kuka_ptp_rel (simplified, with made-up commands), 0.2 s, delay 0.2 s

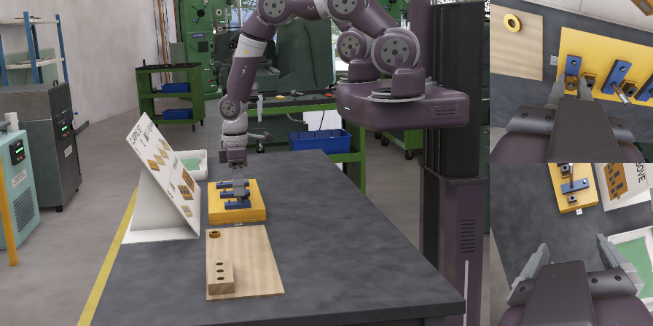R joints 37 27 40 77 31 55 -149, 411 -338 202, 7 48 -87, 100 -3 6, 94. L joints -18 43 34 82 0 22 21, 443 61 83, 0 0 -100, 5 -100 0, 27. Torso joints 823. Base. Camera 445 1486 506, -2 -97 -24, -100 3 -6

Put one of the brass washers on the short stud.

L: PTP_REL {A1 -0.02, A2 0.88, A3 0.07, A4 -0.59, A5 0.00, A6 -0.37, A7 0.02}
L: GRIP(19.3)
